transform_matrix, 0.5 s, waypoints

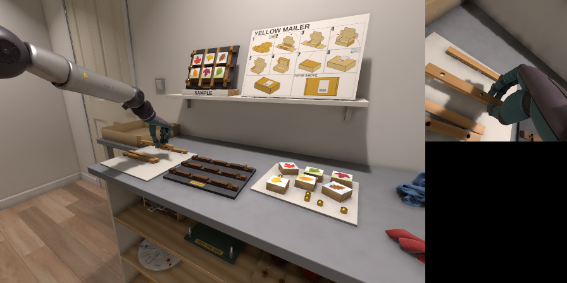R 705 189 899, 0 0 -100, 99 11 0, 11, tips 14 33 124, 24 58 126, 7 60 125, -10 40 59, -21 40 54. Base. Camera 259 -519 1153, 71 64 -30, 66 -75 -1
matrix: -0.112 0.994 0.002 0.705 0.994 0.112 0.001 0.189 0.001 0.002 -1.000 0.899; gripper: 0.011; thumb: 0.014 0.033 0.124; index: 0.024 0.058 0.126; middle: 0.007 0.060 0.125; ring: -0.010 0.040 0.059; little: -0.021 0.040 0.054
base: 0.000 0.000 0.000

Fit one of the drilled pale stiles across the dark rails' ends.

matrix: 0.278 0.961 -0.001 0.700 0.961 -0.278 0.002 0.143 0.001 -0.001 -1.000 0.908; gripper: 0.000; thumb: 0.016 0.047 0.120; index: 0.022 0.050 0.123; middle: 0.006 0.054 0.123; ring: -0.010 0.042 0.057; little: -0.022 0.041 0.051
